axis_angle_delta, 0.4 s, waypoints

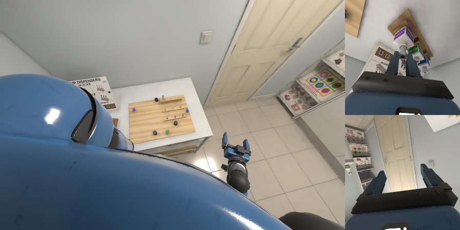R 392 -203 315, 94 4 -34, -4 100 0, 94. L 252 673 160, 14 32 -94, -91 42 1, 23. Base. Camera 90 26 908, 44 19 -88, 40 -92 0

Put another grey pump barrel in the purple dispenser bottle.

right position: 0.0 0.0 0.0
left position: 0.0 0.0 -2.6; rotation: 0.92 -0.36 0.17 0.1; gripper: 0.0
